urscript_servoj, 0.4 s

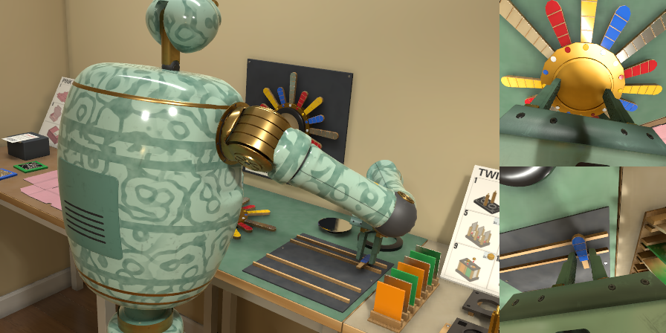R joints 55 46 -55 86 114 -126 -104, 461 -321 26, -26 1 -97, 1 -100 -1, 25. L joints 93 33 -113 105 99 -79 -35, 444 143 28, 1 1 -100, -73 69 -1, 80. Torso joints 302. Base. Camera -728 -812 667, 76 56 -31, 60 -80 5
servoj([0.9639, 0.8071, -0.9660, 1.5089, 1.9921, -2.1985, -1.8147]) # right
rq_move(198) # right
servoj([1.6213, 0.5707, -1.9714, 1.8315, 1.7282, -1.3707, -0.6075]) # left
rq_move(70) # left
set_torso([0.302])
set_base([0.000, 0.000, 0.0000])

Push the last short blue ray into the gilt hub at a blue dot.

servoj([0.9742, 0.7854, -0.9627, 1.4694, 1.9796, -2.1991, -1.8355]) # right
servoj([1.6230, 0.5631, -1.9750, 1.8267, 1.7407, -1.3806, -0.6123]) # left
rq_move(52) # left
